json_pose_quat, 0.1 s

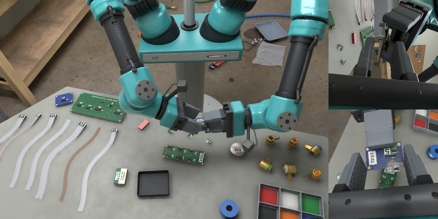R 651 13 165, 6 87 -49, 95 9 29, 59. L 651 51 153, 10 -99 -6, -28 -9 96, 28. Camera 1104 1 817, -60 -10 -79, -5 99 -9
{"right": {"position": [0.651, 0.013, 0.165], "rotation": [0.277, -0.523, -0.686, -0.423], "gripper": 0.059}, "left": {"position": [0.651, 0.051, 0.153], "rotation": [0.671, 0.726, -0.068, 0.135], "gripper": 0.028}}

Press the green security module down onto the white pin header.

{"right": {"rotation": [0.278, -0.523, -0.686, -0.424], "gripper": 0.049}, "left": {"position": [0.651, 0.051, 0.154], "gripper": 0.029}}
